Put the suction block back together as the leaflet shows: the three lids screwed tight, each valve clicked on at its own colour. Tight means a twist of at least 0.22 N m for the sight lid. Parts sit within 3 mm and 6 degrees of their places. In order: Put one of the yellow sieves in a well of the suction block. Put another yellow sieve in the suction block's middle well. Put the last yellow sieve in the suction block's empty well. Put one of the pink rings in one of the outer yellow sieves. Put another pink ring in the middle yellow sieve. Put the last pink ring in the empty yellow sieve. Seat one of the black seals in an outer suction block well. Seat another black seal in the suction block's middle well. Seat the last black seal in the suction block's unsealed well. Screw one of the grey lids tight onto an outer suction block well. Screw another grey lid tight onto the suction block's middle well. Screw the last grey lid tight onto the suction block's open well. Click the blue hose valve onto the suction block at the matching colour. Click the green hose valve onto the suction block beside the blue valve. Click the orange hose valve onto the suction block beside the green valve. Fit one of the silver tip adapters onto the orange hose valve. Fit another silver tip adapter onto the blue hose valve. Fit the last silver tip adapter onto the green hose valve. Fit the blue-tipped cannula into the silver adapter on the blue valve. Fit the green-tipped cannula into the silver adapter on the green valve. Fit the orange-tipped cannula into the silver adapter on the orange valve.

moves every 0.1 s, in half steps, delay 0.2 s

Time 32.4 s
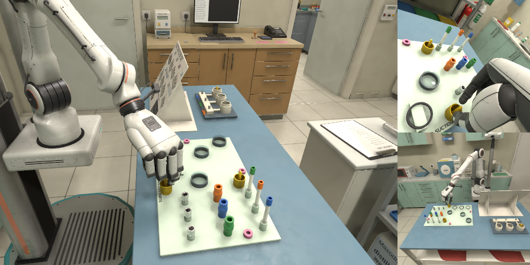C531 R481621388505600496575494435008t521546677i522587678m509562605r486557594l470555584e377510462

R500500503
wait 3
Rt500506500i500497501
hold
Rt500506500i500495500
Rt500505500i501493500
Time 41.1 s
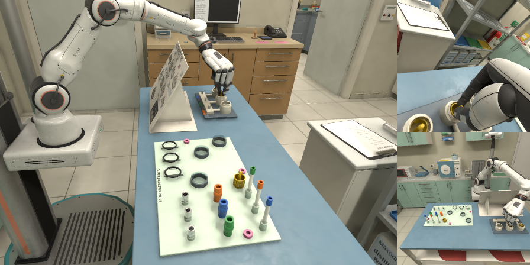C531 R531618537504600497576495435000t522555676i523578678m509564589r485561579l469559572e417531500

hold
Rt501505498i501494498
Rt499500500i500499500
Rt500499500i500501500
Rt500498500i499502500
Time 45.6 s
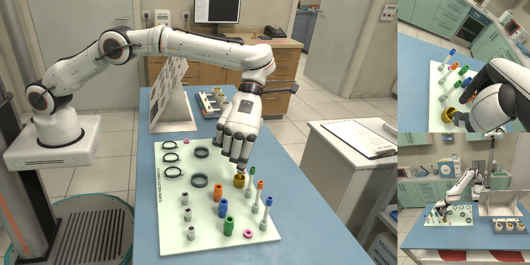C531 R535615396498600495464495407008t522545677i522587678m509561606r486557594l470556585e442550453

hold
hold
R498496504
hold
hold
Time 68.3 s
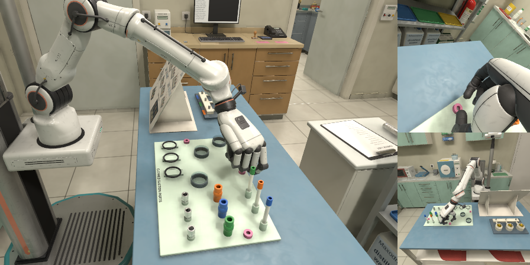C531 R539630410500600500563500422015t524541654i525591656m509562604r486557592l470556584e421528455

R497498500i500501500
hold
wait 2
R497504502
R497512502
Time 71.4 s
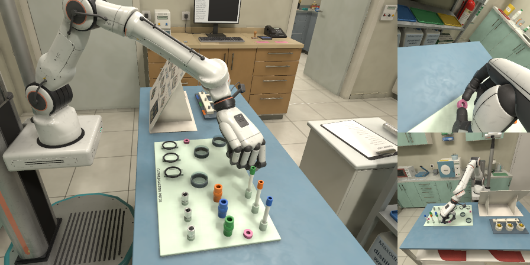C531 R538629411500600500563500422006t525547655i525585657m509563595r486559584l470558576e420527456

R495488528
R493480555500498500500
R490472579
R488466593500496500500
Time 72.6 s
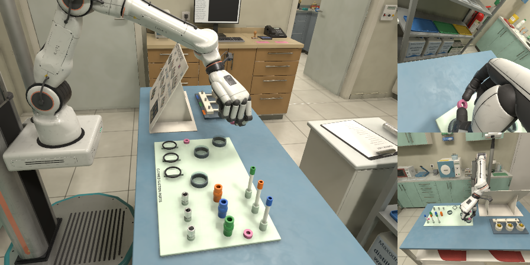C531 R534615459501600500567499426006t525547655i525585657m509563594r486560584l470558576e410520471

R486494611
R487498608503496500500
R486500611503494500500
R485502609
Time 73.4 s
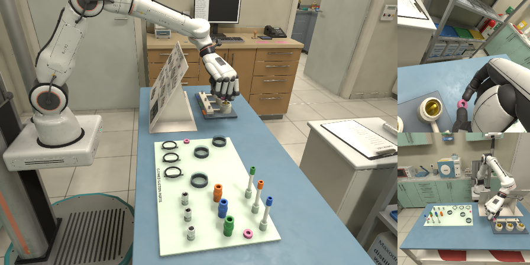C531 R529614507500600500572500430006t525547655i525585657m509563594r486560584l470558576e410522485

R487506605503496500500
R487508608503494500500
R486506604
R488506600503496500500
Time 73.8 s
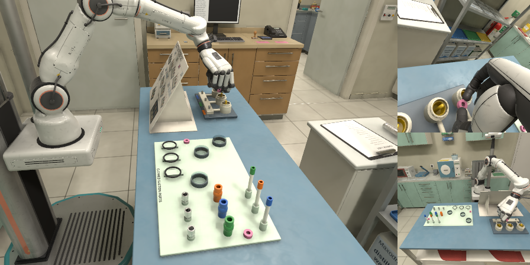C531 R527616531500600501574501433006t525547655i525585657m509563594r486560584l470558576e413526494

R488506590503496500500
R491506563
R494502536
R498498514502498499500
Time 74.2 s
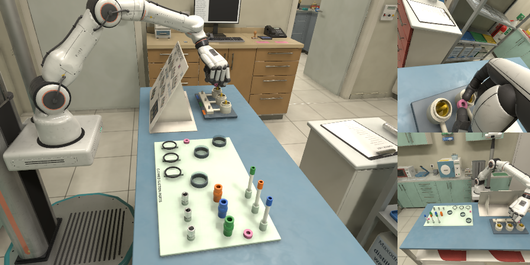C531 R525617552500600502576501435006t525547655i525585657m509563594r486560584l470558576e416533505

R498498504
hold
hold
hold
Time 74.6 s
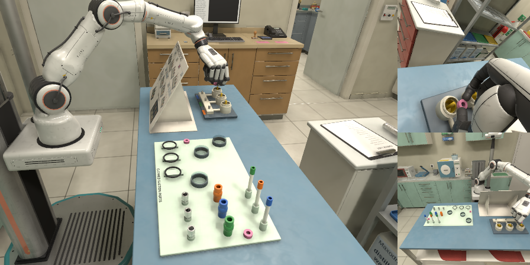C531 R524618555500600502576501435006t525547655i525585657m509563594r486560584l470558576e417535507

hold
R499496496
R501496494
hold
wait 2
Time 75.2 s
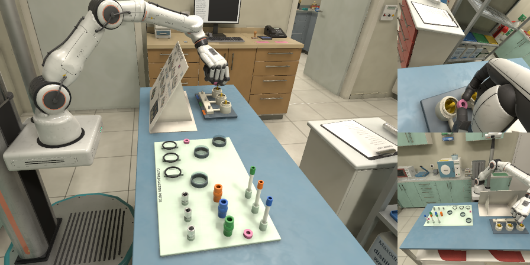C531 R525617555500600502576501435006t525547655i525585657m509563594r486560584l470558576e417535507

R502500503
R506504508
R509506509
R509504509
R505504504
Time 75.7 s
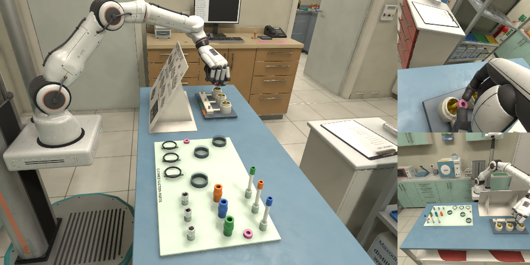C531 R526618556500600502576501435006t525547655i525585657m509563594r486560584l470558576e418536508

R500506500
R498508497
R498510497
R499510498
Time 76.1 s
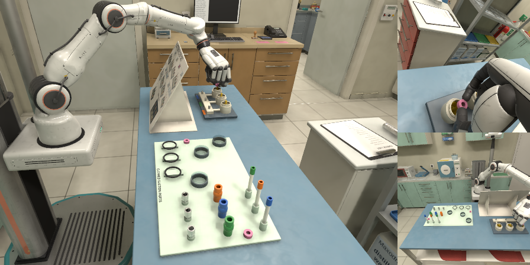C531 R527620557500600502576501435006t525547655i525585657m509563594r486560584l470558576e419538509

R499510498
hold
hold
hold
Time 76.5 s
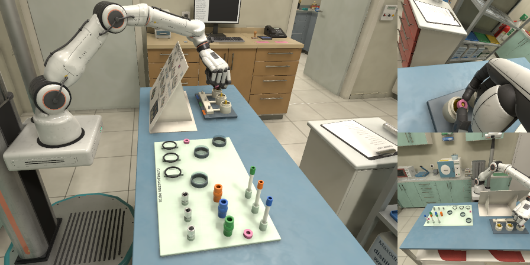C531 R527623557500600502576501435006t525547655i525585657m509563594r486560584l470558576e420538509

Rt500501500i500498499
Rt501500500i500499500
Rt500499500i500501500
Rt500498500i500502500
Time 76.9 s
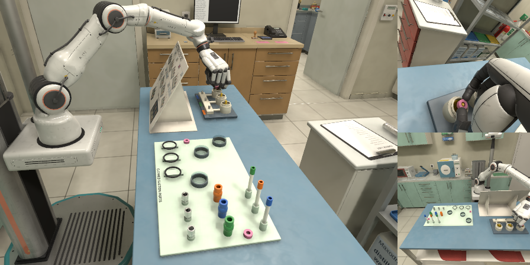C531 R527622557500600502576501435007t525546655i525585657m509563594r486560584l470558576e420538509

Rt500498500i500503500
Rt500497500i500503500
Rt500497500i499505500m500499504r500499503l500499502
Rm500499507r500497505l500498506
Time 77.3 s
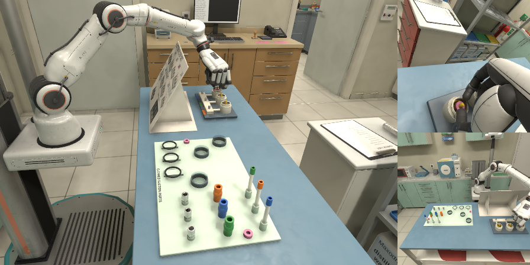C531 R527622557500600502576501435010t525544655i525588657m509563594r486560584l470558576e420538509

Rm500500508r500497505
Rm500500507r500498505l501499506
Rm500500503l501500503
Rm499500502r500500503l501500502
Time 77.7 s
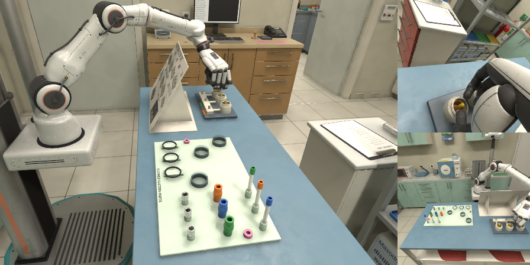C531 R527622557500600502576501435015t525541655i524592657m509562602r486557589l469556581e420538509

R498492497m499500502r500501502l500500501
R498480497r500501502
R501468484500494500500m500500501
R505462462500482500500
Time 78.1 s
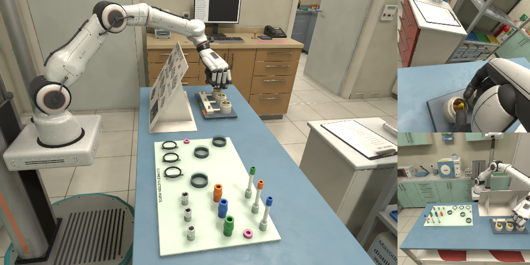C531 R527622557500600502576501435015t525541655i524592657m509562605r486557592l470555584e420538509

R507462438500474500500
R510466421500468500500
R510472419500464500500
R511470416500464500500
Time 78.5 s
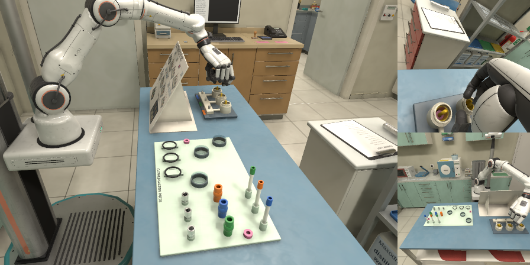C531 R528614548500600502585501447015t525541655i524593657m509562605r486557593l470555584e416532503

R511470416502464499500
R511470416502464499500
R510472414500464500500
R508472418500466500500
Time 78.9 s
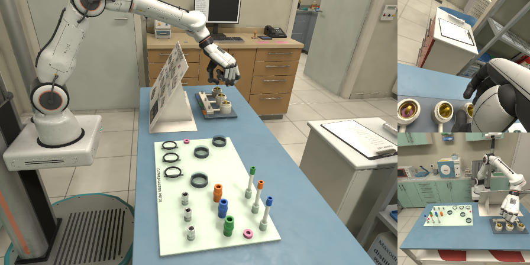C531 R531609531499600501596501473015t525541655i524593657m509562605r486557593l470555584e409522490

R505476418502466499500
R498480415502464499500
R491486415500466500500
R484492416500466500500
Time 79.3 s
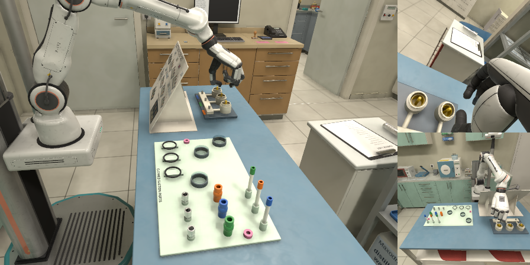C531 R532604513499600501600501500015t525541655i524593657m509562605r486557593l470555584e404518479

R478498418500464500500
R473504421501464502500
R468510425501466502500
R463516428501464502500
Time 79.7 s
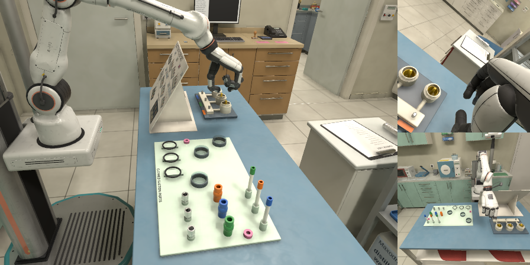C531 R529603496500600500596500526015t525541655i524593657m509562605r486557593l470555584e399515472

R458524434501464502500
R454534437501464502500
R451540442501464502500
R447542444501462502500
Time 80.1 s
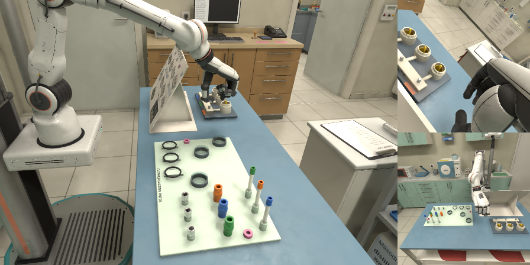C531 R520607481500600500586500551015t525541655i524593657m509562605r486557593l470555584e396514467

R447544444500462503500
R449544446500464503500
R447544447501464504500
R446546445501464504500
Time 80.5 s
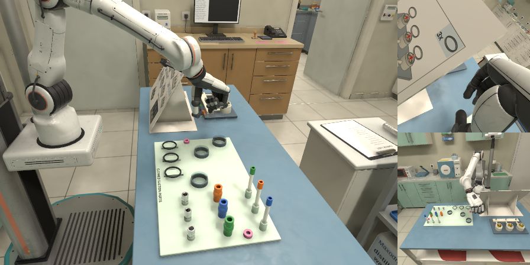C531 R510616469502600500569499573015t525541655i524593657m509562605r486557593l470555584e396514462

R450542447500464503500
R452542451498466504500
R459534460499472506500
R470524472499482506500
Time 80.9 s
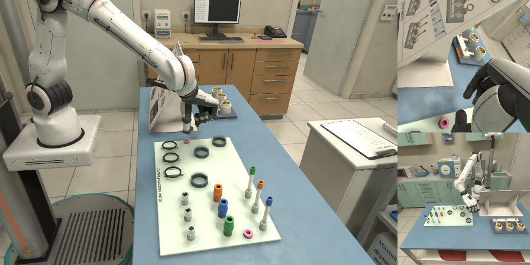C531 R499625457502600500547498588015t525541655i524593657m509562605r486557593l470555584e400516457

R484512484500490503500
R491504494500494503500
hold
R498500501
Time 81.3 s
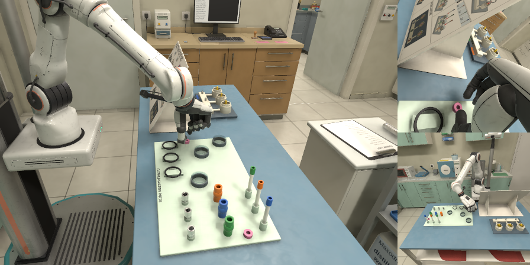C531 R494630452501600501536499593015t525541655i524593657m509562605r486557593l470555584e403518454

hold
R498502501
R498508501
R498518501
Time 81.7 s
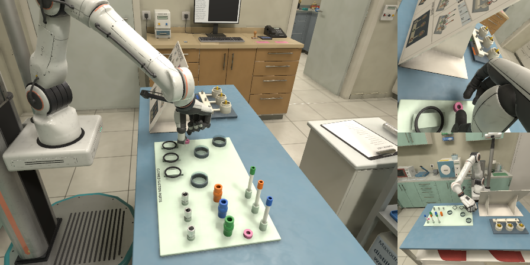C531 R494630452500600500536500593015t525541655i524593657m509562605r486557593l470555584e403518454

R500524500
R500524500
R498518501
R498510501
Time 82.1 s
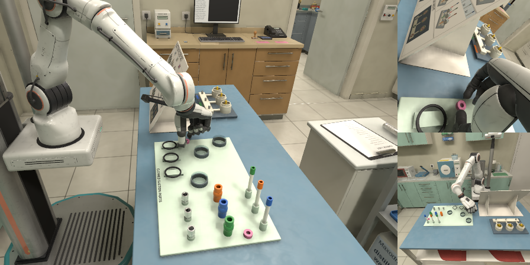C531 R495634452500600500536500593015t525541655i524593657m509562605r486557593l470555584e405519453

hold
hold
Rt500505500i501496501
hold
Ri500495501
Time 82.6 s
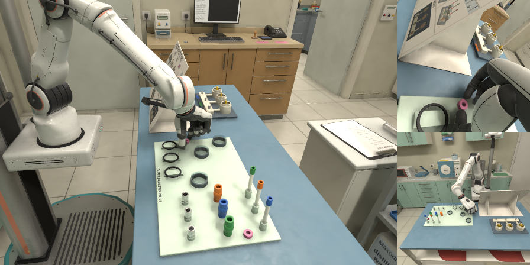C531 R495636452500600501536499593014t525541655i524592656m509562605r486557593l470555584e406519453

Rt500503499i500495500
Ri500495500
Rt500498500i500499500
R496500498t500499499i500499500m500500499r500500499l501500499
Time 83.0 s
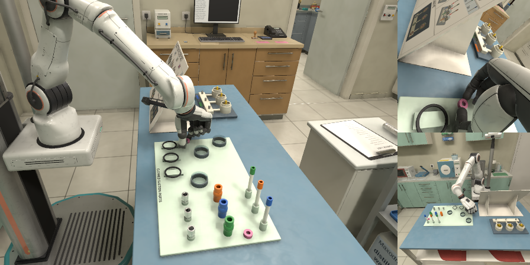C531 R495636453500600501536499593007t525547655i525587656m509562605r486557593l470555584e406519453

R496494498t500501499m500500496r500500496l501501496
R497484500i500497499m500500495
R500470500t500503499m500500495r500500496l500500496
R500466500m500500495r499500496l500500497
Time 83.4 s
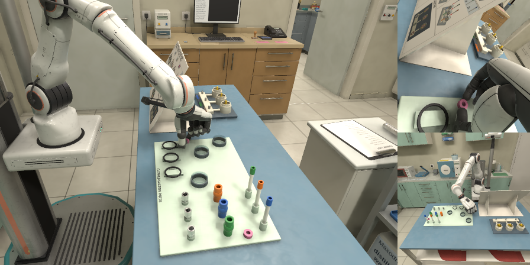C531 R494635452500600500536499593007t525546654i525587656m509562603r486557591l470556582e406519453

R497472500m500500496r499501496l500501497
R497484500m500500496l500501497
Rt500502500m500501497r500502498l500501498
Rr500502498
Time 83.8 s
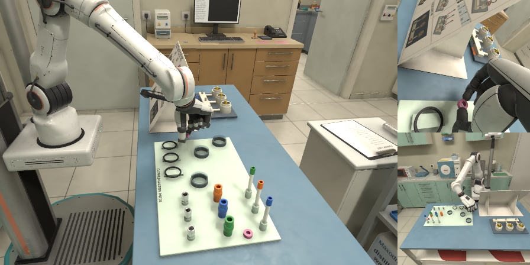C531 R494629452501600500536500593006t525546654i525586656m509562597r486557586l470557578e403518454

hold
hold
hold
hold
